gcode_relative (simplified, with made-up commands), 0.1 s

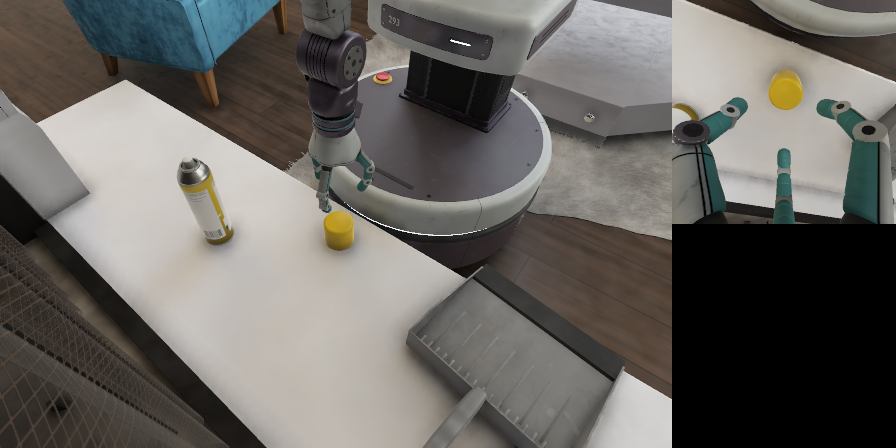R 348 18 134, 0 -1 -100, 20 98 -1, 71, tips 0 -45 123, 36 21 123, -36 21 123. Camera 689 322 597, -47 -43 -77, -64 77 -4

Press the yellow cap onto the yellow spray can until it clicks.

G91 G1 X0.5 Y0.2 Z-10.8 A0.0 B-0.1 C-0.9 S75.8
